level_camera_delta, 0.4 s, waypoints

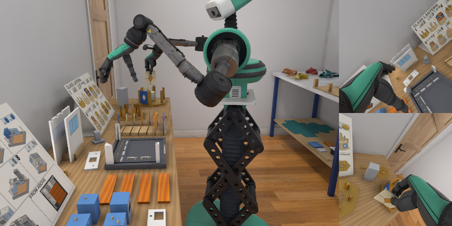R -130 262 1734, -4 100 5, -59 -6 81, 0, tips 15 39 124, 23 52 125, 6 53 125, -9 38 58, -22 42 51. L -190 177 1017, 1 100 -1, 100 -1 -9, 96, tips 15 12 123, 21 -106 124, 4 -106 125, -13 -107 122, -28 -104 102. Base. Camera 513, -1 30 96, 100 2 0

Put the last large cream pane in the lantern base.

R526517588502522500500t502518493i498491496m500490495r500500500l500500500 L500500500 B500500500
